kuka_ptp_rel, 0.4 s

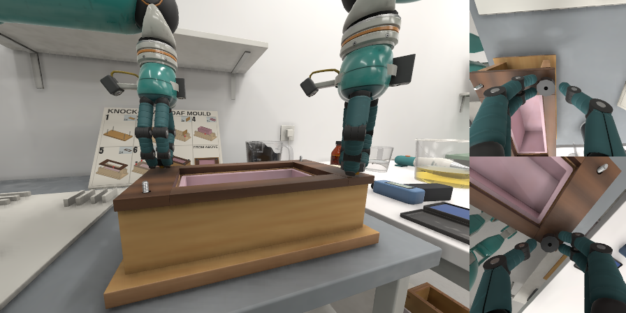R joints 112 64 -77 112 -77 88 -75, 447 -139 131, 2 0 -100, 84 -54 2, 34, tips 0 -26 146, 12 25 146, -12 25 146. L joints 106 67 -70 109 -78 93 82, 458 170 131, -1 0 -100, 96 27 -1, 34, tips 0 27 146, 12 -25 147, -12 -25 146. Torso joints 436. Base. Head 7 9. Camera 196 11 172, 98 11 -15, 12 -99 0

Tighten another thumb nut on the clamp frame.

R: PTP_REL {A1 -3.83, A2 -0.24, A3 4.68, A4 -0.05, A5 -1.27, A6 2.30, A7 -49.66}
L: PTP_REL {A1 1.76, A2 0.87, A3 -2.68, A4 0.65, A5 0.65, A6 -1.77, A7 49.66}
L: GRIP(34.5)
